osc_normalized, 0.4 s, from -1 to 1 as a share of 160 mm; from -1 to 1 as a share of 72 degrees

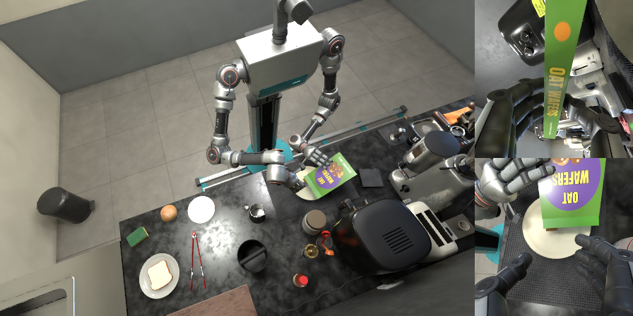R 547 -108 1059, -5 53 -85, 100 9 0, 58, tips 0 -39 145, 23 37 146, 0 37 146, -23 37 146. L 519 90 1021, 92 31 23, 2 56 -83, 17, tips 0 17 145, 23 -17 146, 0 -17 147, -23 -18 146. Base. Camera 903 -435 2172, -46 8 -88, 34 94 -9

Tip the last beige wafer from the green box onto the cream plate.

[-0.026, 0.212, -0.218, -0.011, 0.003, 0.002, 0.08, 0.000, 0.000, 0.000, 0.000, 0.000, 0.000, 0.000, 0.000, 0.000, 0.000, 0.000, 0.000, -0.011, 0.116, 0.110, 0.032, 0.001, -0.006, 0.97, 0.000, 0.008, 0.001, 0.000, 0.007, -0.003, 0.000, 0.000, 0.000, 0.000, 0.000, 0.000, 0.000, 0.000, 0.000]
